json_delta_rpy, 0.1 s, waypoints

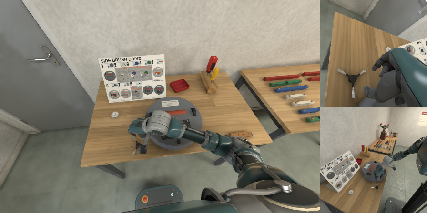R 379 57 909, 1 1 -100, 52 86 1, 25, tips 15 19 124, 15 74 126, 7 44 74, -10 40 66, -22 39 59. Base. Camera 125 -13 1492, 58 -8 -81, -14 -99 0

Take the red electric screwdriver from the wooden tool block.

{"arm": {"position": {"x": 0.3, "y": 0.1, "z": 0.2}, "rotation": {"roll": 0.1, "pitch": 0.3, "yaw": 0.8}, "thumb": {"thumb_x": 0.0, "thumb_y": -2.0, "thumb_z": 0.5}, "index": {"index_x": 0.0, "index_y": 2.5, "index_z": 0.5}, "middle": {"middle_x": -0.5, "middle_y": 0.0, "middle_z": 2.6}, "ring": {"ring_x": 0.0, "ring_y": 0.0, "ring_z": 0.6}, "little": {"little_x": 0.2, "little_y": -0.4, "little_z": 0.4}}}
